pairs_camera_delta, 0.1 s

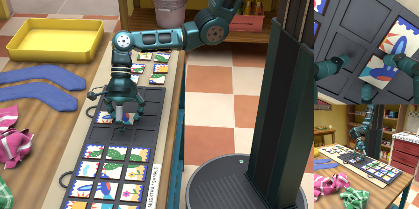R -103 48 1261, 2 80 60, 12 -60 79, 61, tips 0 -39 152, 34 20 152, -34 19 152. Base. Camera 879, -3 -77 -64

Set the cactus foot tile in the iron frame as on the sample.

position x=+0 y=+0 z=+0 grip=+5 thumb thumb_x=+0 thumb_y=-3 thumb_z=+0 index index_x=+3 index_y=+2 index_z=+0 middle middle_x=-2 middle_y=+1 middle_z=+0 | base forward=+0 left=+0 turn_left=+0.0
